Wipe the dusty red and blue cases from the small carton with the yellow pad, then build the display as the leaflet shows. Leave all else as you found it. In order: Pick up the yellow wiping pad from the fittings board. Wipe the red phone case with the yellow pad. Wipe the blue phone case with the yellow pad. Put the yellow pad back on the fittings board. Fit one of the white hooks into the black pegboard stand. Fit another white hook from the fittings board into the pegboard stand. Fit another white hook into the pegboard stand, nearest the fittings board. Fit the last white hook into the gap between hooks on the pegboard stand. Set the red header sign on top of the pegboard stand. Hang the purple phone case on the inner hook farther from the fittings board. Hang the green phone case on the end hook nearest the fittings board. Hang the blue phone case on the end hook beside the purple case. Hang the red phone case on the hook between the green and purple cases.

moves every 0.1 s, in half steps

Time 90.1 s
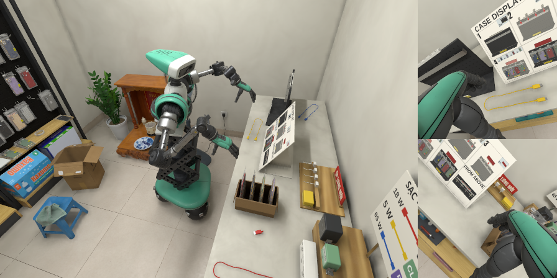C539 R512691453500600500600500496096t515488623i521606624m504606625r487607622l472604602e427700454 L551680568501600500400501504096t515512623i521394624m504394625r487393622l472396602e511656650

hold
R507478492500494500500
R515448478500486500500
R523424467500480500500
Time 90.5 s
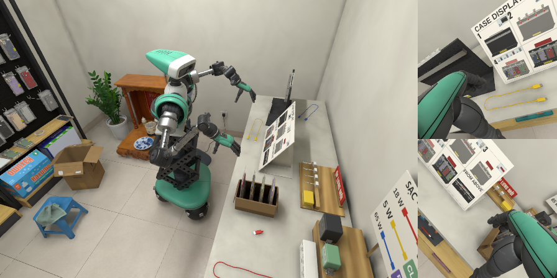C539 R515684451500600500600500503096t515488623i521606624m504606625r487607622l472604602e429696452 L551680568501600500400501504096t515512623i521394624m504394625r487393622l472396602e511656650

R524418464500478500500
R525418466500478500500
R525420466500478500500
R518440474499484498500
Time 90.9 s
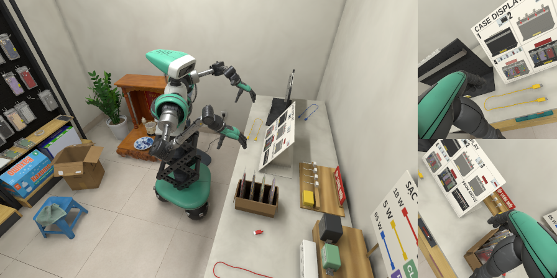C539 R520667443500600501598500519096t515488623i521606624m504606625r487607622l472604602e436678447 L551680567501600500400501504096t515512623i521394624m504394625r487393622l472396602e511656650

R507472487499492498500
R501494497
hold
hold
B500498501
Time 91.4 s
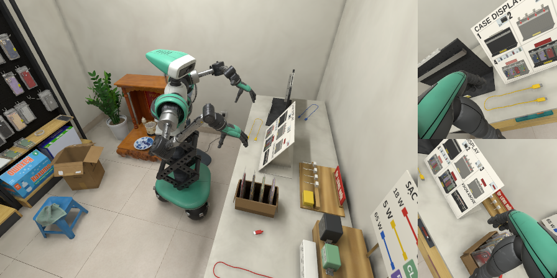C539 R520666442500600500598500521096t515488623i521606624m504606625r487607622l472604602e437674447 L551680567501600500400501504096t515512623i521394624m504394625r487393622l472396602e511656650

B499495505
B498489510
B497483515
B496477519
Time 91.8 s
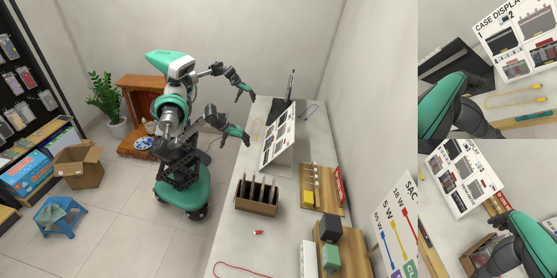C539 R523665442500600500597500523096t515488623i521606624m504606625r487607622l472604602e439674443 L551680567501600499400501502096t515512623i521394624m504394625r487393622l472396602e508656648

B495472524
B495467528
B494463532
B494459536
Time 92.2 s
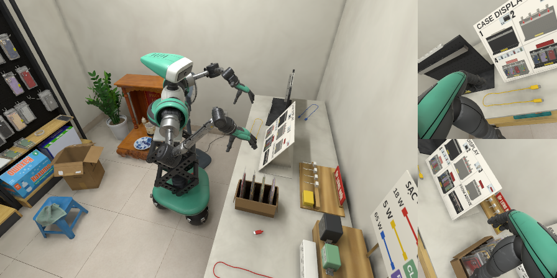C539 R530666436500600500595500531096t515488623i521606624m504606625r487607622l472604602e447674431 L548680563501600500400501494096t515512623i521394624m504394625r487393622l472396602e499656641

B493456539
L499498498 B493452542
B493450543
B493448545
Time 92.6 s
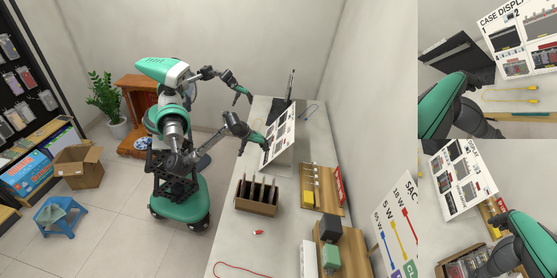C539 R543666430500600500591500542096t515488623i521606624m504606625r487607622l472604602e461674415 L545680558501600500402501482096t515512623i521394624m504394625r487393622l472396602e488656630

B492447546
B492447547
B492447546
B492448545
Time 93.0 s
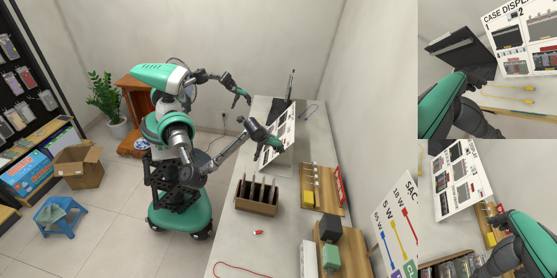C539 R558666424500600500584500554096t515488623i521606624m504606625r487607622l472604602e479674399 L543680552501600500405501469096t515512623i521394624m504394625r487393622l472396602e476656615

B493449544
B493451543
B493453540
B493457538
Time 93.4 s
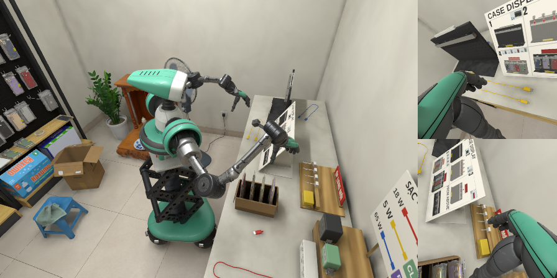C539 R573666421500600500577500564096t515488623i521606624m504606625r487607622l472604602e497674386 L542680546501600500410501457096t515512623i521394624m504394625r487393622l472396602e467656600

B494461534
B494465531
B495469526
B496474522
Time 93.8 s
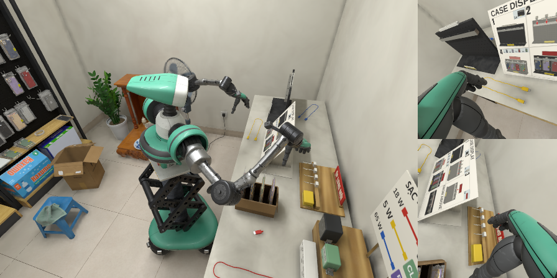C539 R583666420500600501571500570096t515488623i521606624m504606625r487607622l472604602e512674378 L541680542501600500414501450096t515512623i521394624m504394625r487393622l472396602e462656589

B497480518
B497485513
B498491508
hold
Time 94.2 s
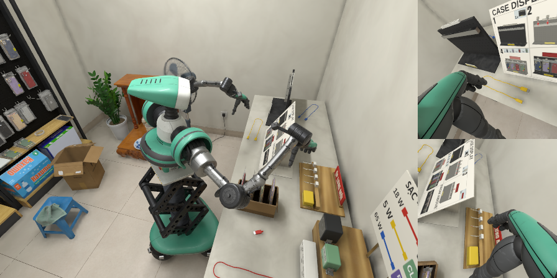C539 R589666419500600501568500574096t515488623i521606624m504606625r487607622l472604602e518674375 L541680539501600500416501446096t515512623i521394624m504394625r487393622l472396602e460656583

hold
hold
hold
hold
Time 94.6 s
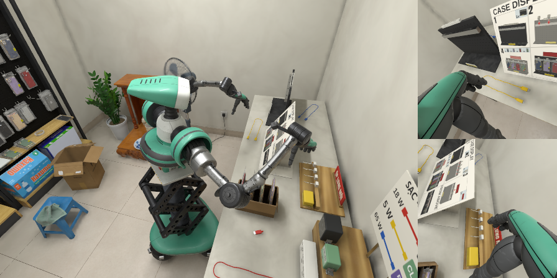C539 R589666420500600500568500574096t515488623i521606624m504606625r487607622l472604602e518674375 L541680540501600500416501445096t515512623i521394624m504394625r487393622l472396602e460656583

R502506496500498500500
R517540494500490500500t500501501i500497501r500495500l500497502
R535578492500480500500t500509502i500495501m500497500
R545600492500476500500t500501501i500499501m500498500r500499500l500499501
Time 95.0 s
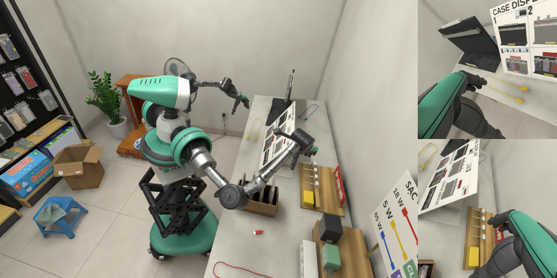C539 R592674419500600500562500578096t515491624i521602625m504606625r488602622l472602604e518676375 L541680540501600500416501445096t515512623i521394624m504394625r487393622l472396602e460656583

R546602490500474500500t500506502i500497501r500499500l500499501
R544602487500474500500t500499500i500499500m500497500
R544600489500474500500i500499500
R543600491500476498500
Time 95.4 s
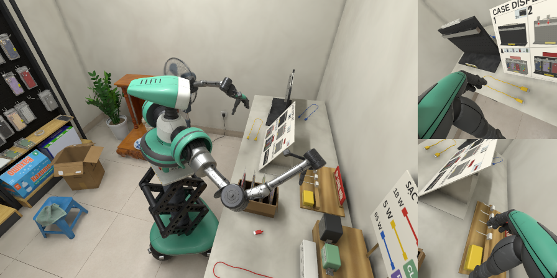C539 R602695417499600500546500589093t515493625i521600626m504602625r488602622l472601604e519677375 L541680539501600500416501445096t515512623i521394624m504394625r487393622l472396602e460656583

R543598491500476498500
R542596489500476500500
R540588487500478500500e545404540
R530558490500486498500e541442541
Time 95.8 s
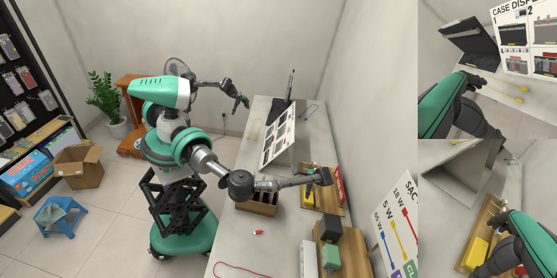C539 R611715414499600500531500595094t515492624i521601625m504602625r488602622l472601604e525662380 L541680539501600500416501445096t515512623i521394624m504394625r487393622l472396602e460656583

R514526500e521480523
R506500501500498496500
hold
hold
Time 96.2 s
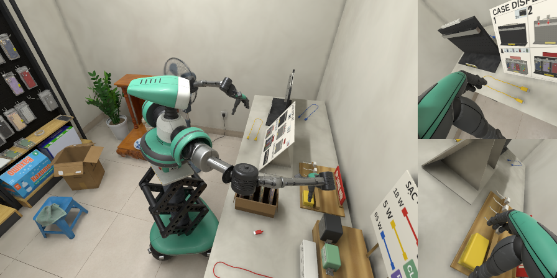C539 R613719414500600500528500596094t515492624i521601625m504602625r488602622l472601604e527659383 L541680539501600500416501446096t515512623i521394624m504394625r487393622l472396602e460656583

hold
hold
R503530504
R507556507500502502500
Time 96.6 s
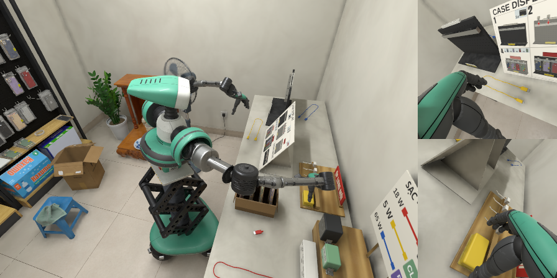C539 R613721415500600500528500596094t515492624i521601625m504602625r488602622l472601604e528659383 L541680540501600500416501445096t515512623i521394624m504394625r487393622l472396602e460656583

R507568505
R506558503
R502534500e506514503
R500510500
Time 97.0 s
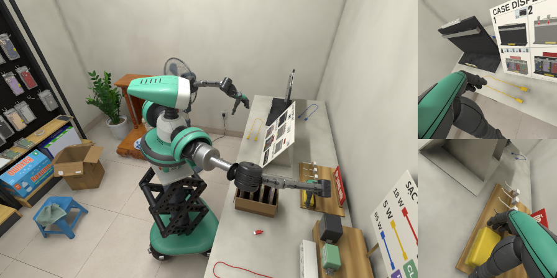C539 R614732415499600500528500596094t515492624i521601625m504602625r488602622l472601604e531661387 L541680540501600500416501445096t515512623i521394624m504394625r487393622l472396602e460656583

hold
Rt500502500i500496500m500497500r500497500
Rt500508500i500491500m500492500r500492500l500496502
Rt500511500i500488500m500488500r500488500l501493503
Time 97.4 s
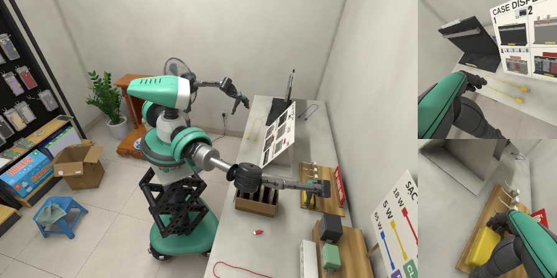C539 R614732415499600500529500596090t515494625i521598625m504600625r488600622l472601604e531661387 L541680540501600500416501445096t515512623i521394624m504394625r487393622l472396602e460656583

Rt500511500i500495500m500490500r500490500l501493503
Rt500504500i500495500m500495500r500495500l500493503
Rt500505500m500499500r500499500l500493502
Rt500517500i500490500m500497500r500498500
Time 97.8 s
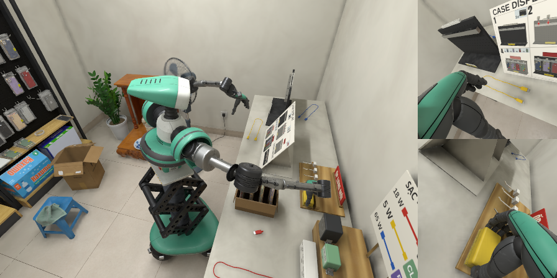C539 R614733415499600500528500596073t516502624i521590625m504590625r488590622l472590609e531661387 L541680540501600500416501445096t515512623i521394624m504394625r487393622l472396602e460656583

Rt501529498i500486500m500494499r500497500
Ri500486500
Rt500526498i500484500m500492499l500498500
Rt500522499i500486500
Rt499520499i500487500m500493500
Rt499519499i499488500m500494500
Rt499518500
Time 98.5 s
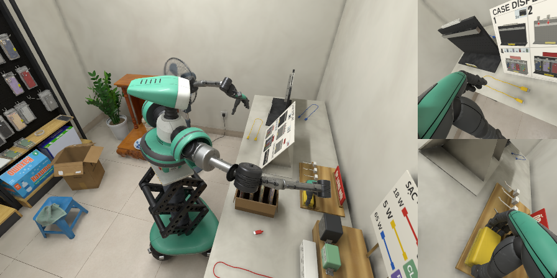C539 R614733415499600500529500596071t515504624i521589625m504590625r487590622l473585609e531661387 L541680540501600500416501445096t515512623i521394624m504394625r487393622l472396602e460656583

Rt500517500i500489500
R500486500m500495500
R500460500t500518500
R490442513t500519499
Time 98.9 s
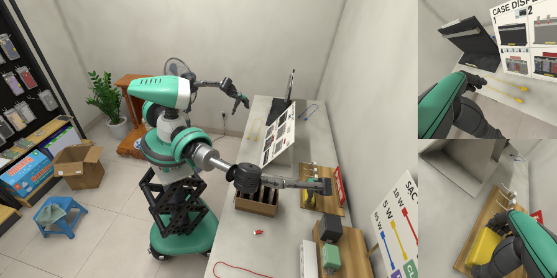C539 R614727415500600500528500596071t515503625i521589625m504590625r487590622l473585609e531661386 L541680540501600500416501446096t515512623i521394624m504394625r487393622l472396602e460656583

R478440533
R465446552
R458454563
R455462571t500517500
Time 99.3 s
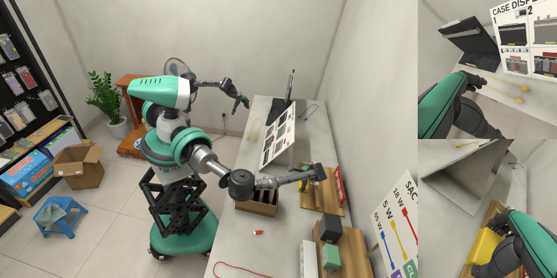C539 R608718425500600500529500596071t515503624i521589625m504590625r487590622l473585609e524664379 L541680540501600500416501446096t515512623i521394624m504394625r487393622l472396602e460656583

R452472575500500500500t500516500i500490500r500498500
R463480558i500491500
R480490530t500515500
hold
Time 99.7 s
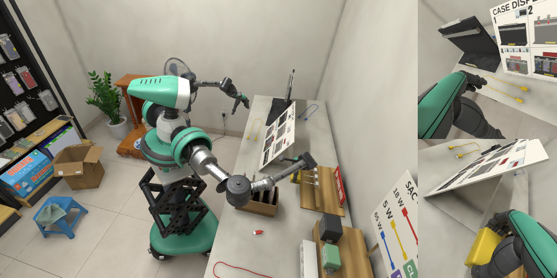C539 R601714436500600499529501596071t515503624i521589625m504590625r487590622l473585609e522669377 L541680540501600500416501445096t515512623i521394624m504394625r487393622l472396602e460656583

hold
hold
hold
Li501500500r500508501l500502501
Li502500500m501500500r500538496l502520507
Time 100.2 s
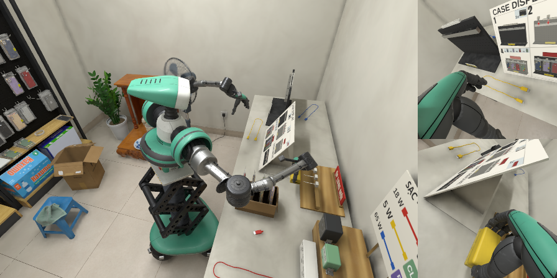C539 R600714436500600500528500596071t515503624i521589625m504590625r487590622l473585609e522669377 L541680540501600500416501446096t515512623i521394624m504394625r488395622l472396603e460656583

Li502500500m502500500r502563471l505551498
Lr502552450l507561471
Lr502525452l505540452
Lr501504474l502513464
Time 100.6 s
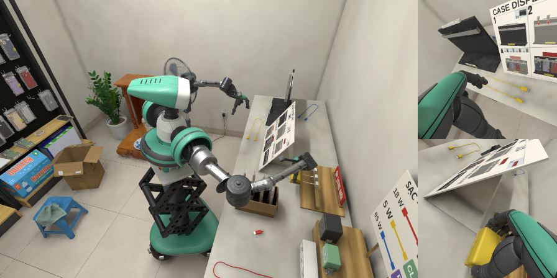C539 R601714436500600500528500596071t515503624i521589625m504590625r487590622l473585609e522669377 L541680540501600500416501445096t515512623i523394624m506394625r490460575l479462577e460656583

Ll500500483
hold
R500494500 L498494500r500500499l500499497e502506498
R498480500e498478500 L498480500r500500499e507512493
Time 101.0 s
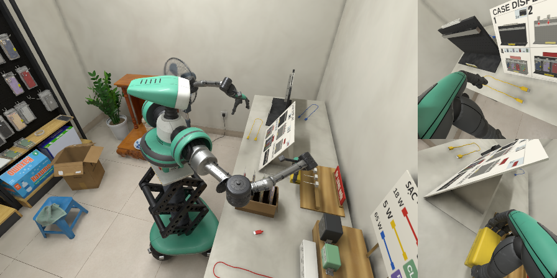C539 R601713436499600500528500596071t515503624i521589625m504590625r487590622l473585609e522669377 L541679540501600500416501445096t515512623i523394624m506394625r490460567l478461560e460657583

R498462500500500498500i499491500e496452498 L498462498e510510487
R498448500m501496499e496426500 L496450498e508500481
R498438500e498408502 L496442500e507490479
R496446498e498412504 L498448502e504488480
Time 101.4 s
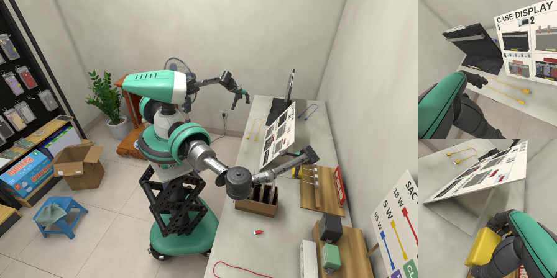C539 R600703436500600500528500596071t515503624i521589625m504590625r487590622l473585609e521655377 L541669539501600500416501446096t515512623i523394624m506394625r490460566l478461560e462656580

R500454500e500424504 L502454500e504486480
R502460500e501432506 L504460502e504488480
R502464500e501440506 L502464500e504492480
R500476500e501450504 L500478500e502502480
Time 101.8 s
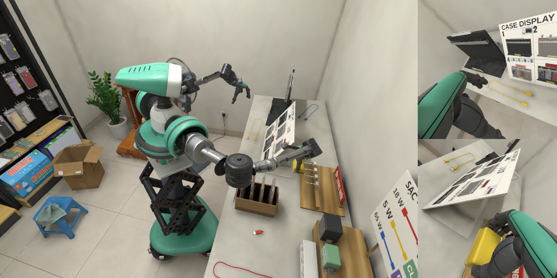C539 R601694436500600500528500596071t515503624i521589625m504590625r487590622l473585609e521640378 L541660539501600500416501446096t515512623i523394624m506394625r490460566l478461560e463654575

Re501474504 L500492500e504514482
hold
R500504500500500502500
hold
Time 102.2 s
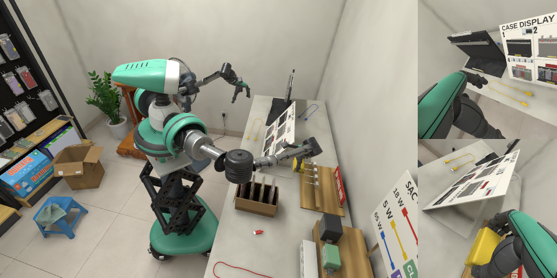C539 R600693436500600500529500596071t515503624i521589625m504590625r487590622l473585609e521636378 L541659539501600500416501446096t515512623i523394624m506394625r490460566l478461560e464656573

hold
L498498500 B500500499
L498498500 B499501494
B498501485
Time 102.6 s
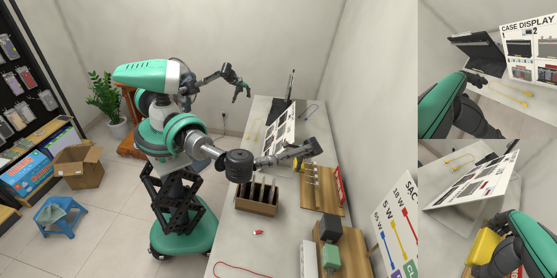C539 R600693435499600500529500596071t515503624i521589625m504590625r487590622l473585609e521636378 L542659539501600500416501446096t515512623i523394624m506394625r490460566l478461560e464656573

B497502475
B497502466
B496503457
B495503449
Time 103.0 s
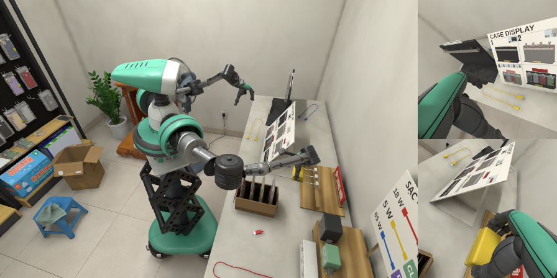C539 R595693423499600500536500593071t515503624i521589625m504590625r487590622l473585609e510636371 L545659531501600500412501453096t515512623i523394624m506394625r490460566l478461560e472656570

B493504441
B493504434
B493504429
B492505424
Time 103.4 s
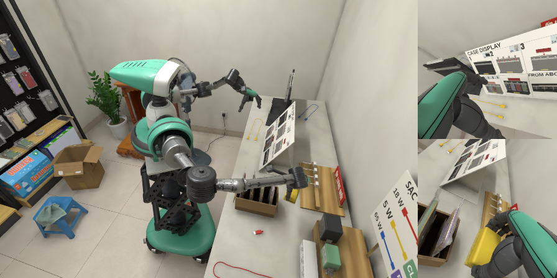C539 R578693391500600500555500584071t515503624i521589625m504590625r487590622l473585609e486636358 L550659507501600500404501472096t515512623i523394624m506394625r490460566l478461560e486656562

B491505420
B491506417
B492506416
B492506416
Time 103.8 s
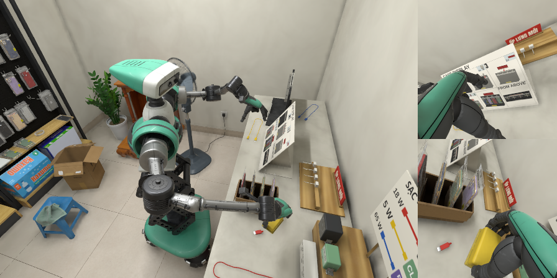C539 R550693360500600500573500568071t515503624i521589625m504590625r487590622l473585609e452636350 L551659479501600500400501495096t515512623i523394624m506394625r490460566l478461560e501656547

B492505417
B491505418
B492505421
B492505426
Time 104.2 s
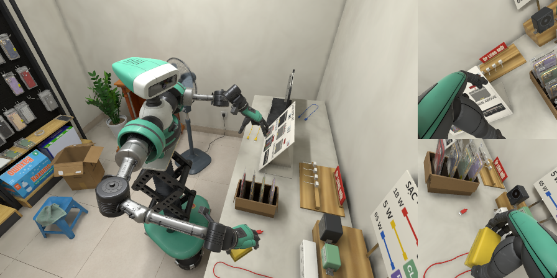C539 R515693336500600501587500549071t515503624i521589625m504590625r487590622l473585609e418636350 L545659452501600500402501519096t515512623i523394624m506394625r490460566l478461560e512656530

Ri500492500m499496500r501498500 B493505431
B493504437
B494503444
B495503452
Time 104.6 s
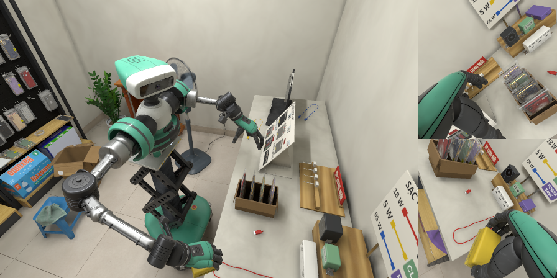C539 R485693324500600500595500532071t515503624i521589625m503590625r488590622l473585609e392636355 L535659432501600499407501537096t515512623i523394624m506394625r490460566l478461560e518656515

B496503460
B497502469
B498501479
B499501489
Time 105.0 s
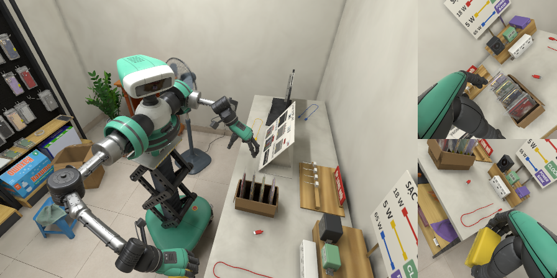C539 R468693320500600500597500523071t515503624i521589625m503590625r488590622l473585609e379636360 L529659423501600499411501546096t515512623i523394624m506394625r490460566l478461560e520656506

hold
hold
hold
hold
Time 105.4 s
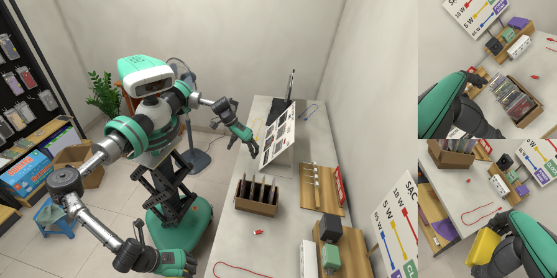C539 R468693320500600500598500522071t515503624i521589625m503590625r488590622l473585609e378636360 L529659422501600499411501546096t515512623i523394624m506394625r490460566l478461560e520656506

hold
E498508
E492532
E483565
E476594
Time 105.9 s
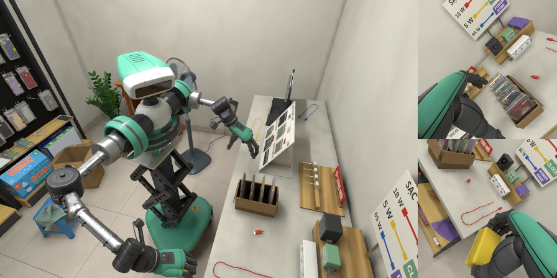C539 R468693320500600500597500522071t515503624i521589625m503590625r488590622l473585609e378636360 L529659422501600499411501546096t515512623i523394624m506394625r490460566l478461560e520656506

E472608
E474600
E481573
hold
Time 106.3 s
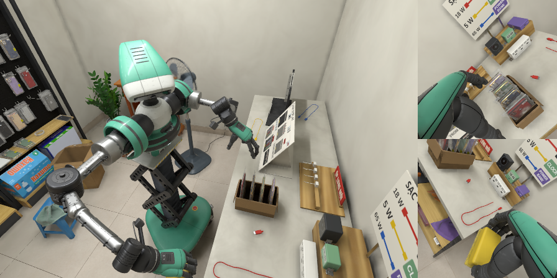C539 R468693320500600500597500522071t515503624i521589625m503590625r488590622l473585609e378636360 L529659422501600499411501546096t515512623i523394624m506394625r490460566l478461560e520656506

hold
hold
hold
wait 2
R501500507499498497500 L500500500497500501500i501502501
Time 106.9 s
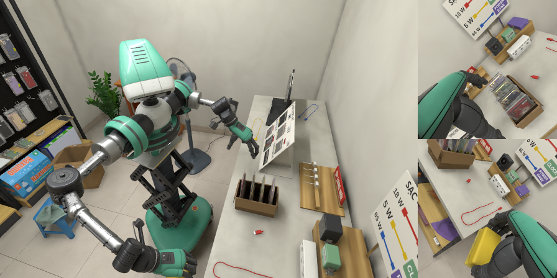C539 R468693320500600500597500522071t515503624i521589625m503590625r488590622l473585609e378636360 L529659422501600499411501546096t515512623i523394624m506394625r490460566l478461560e520656506

R509508543496490491500 L503510504486496504500t500494501i500509501m500506500e507510526
R520516583493482483500 L507520508473492508500t500489501i500514501m500512500e510522550
R527516607492476477500 L508524511468492510500t500488501i500512500m500512500e508536558
R530514611491476475500 L508522511466492509500t500487500i500510500m500512500
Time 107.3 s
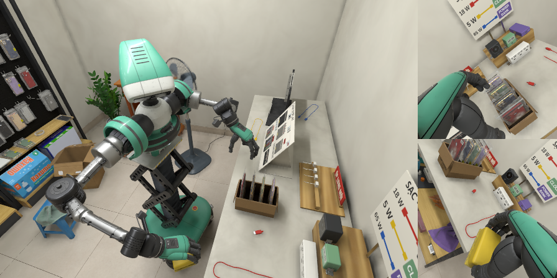C539 R471695331508600497595493531071t515503624i521589625m503590625r488590622l473585609e371654363 L529662422497599487410503543084t515504624i523407626m506403625r490460566l478461560e521660514

R527518607492476477500e477584526 L507524508468492508500t500488500i500511500m500512500
R526518604492476477500e480558525 L508524506470492509500t500487500i500511500m500512500
R524518603492474477500 L506522506470494509500t500487500i500511500m500512500
R524518603493474476500 L505522507472494510500t500489500i500512500m500512500e484554539
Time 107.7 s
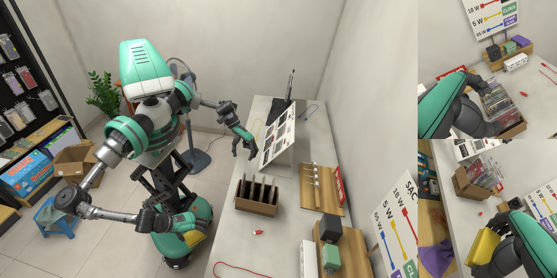C539 R478699356528596493584479550071t515503624i521589625m503590625r488590622l473585609e367669368 L531667423491592462407506537051t515486624i523421626m506419625r490460566l478461560e520670524

R525520606493474476500 L505520507473492508500t500490500i500512500m500512500e480552534
R526520604493476476500 L505522507474492507500t500491500i500506500m500511500
R526520604492476477500 L506520506477494506500t500492500i500505500m500505500
R526520604492476477500t499515500m501496500r499498500 L504520505478494507500t500497500m500503500
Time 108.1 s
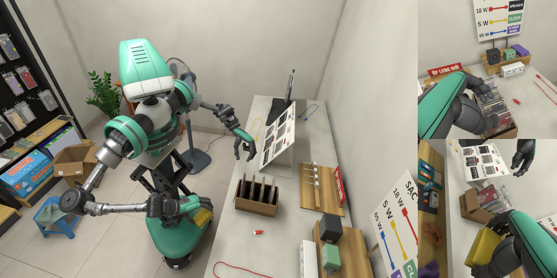C539 R483703375543590493571471564071t515503624i521589625m503590625r488590622l473585609e365676372 L532670423489584446405508531029t515476624i523432626m506432625r490460566l478461560e516679531

R526518604493474476500e508524506 L504518505478494507500t500500499
R526520604493474476500 L504518505478494507500t500496499i500503499m500504499r500500499l501500499
R527520603492476477500 L504516505479496505500t500498500i500500499m500501500l501500500
R527518603492476477500 L504514502481496506500t500498500i500501500m500501500
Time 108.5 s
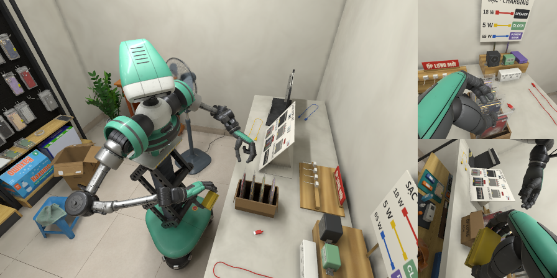C539 R491707400560580497551465579071t515503624i521589625m504590625r487590622l473585609e368682373 L533674424487572432404507526021t515472624i523436625m506435625r490460566l479461559e512686537

R527520603493474476500 L503514504484496505500t500495499i500503500m500503499r500499498l500500498
R526522604493474476500 L503514504484496505500t500501500i500499500m500499500r500500501l500500501
R527522603492476477500 L503514504485496503500i500498500r500500501l500500501
R525520597492478477500 L503512504486496504500t500503501
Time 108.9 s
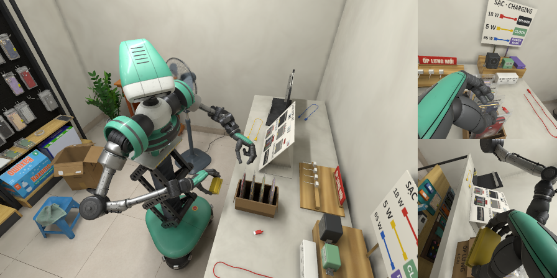C539 R497711422573569504530463588071t515503624i521589625m504590625r487590622l473585609e376693378 L533677424487563424403507523021t515471624i523435625m506435625r490460566l479461560e508691542

R517512561494484486500 L501510503488498505500
R506506523 L502508501489498503500
L502504501493498501500
L500502500
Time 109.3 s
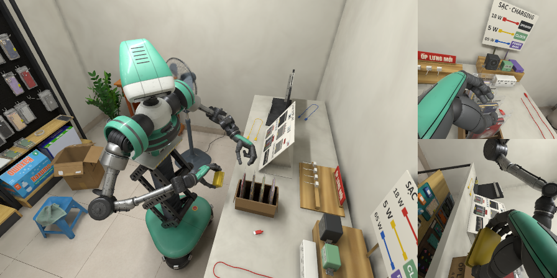C539 R499713430576564508521464591071t515503624i521589625m504590625r487590622l473585609e379698381 L534678424486557419402506521023t515472624i523434625m506434625r490460566l479461560e505693544

hold
hold
L505518496
L509536491
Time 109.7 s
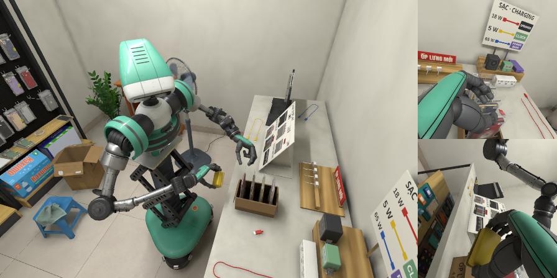C539 R499713430576564508521464591071t515503624i521589625m504590625r487590622l473585609e379697381 L534679424487557419402506520023t515472624i523434625m506434625r490460566l479461560e505694544

L506544492500498500500e487510507
L502544496
Rt501515500 L499542502
L499540502
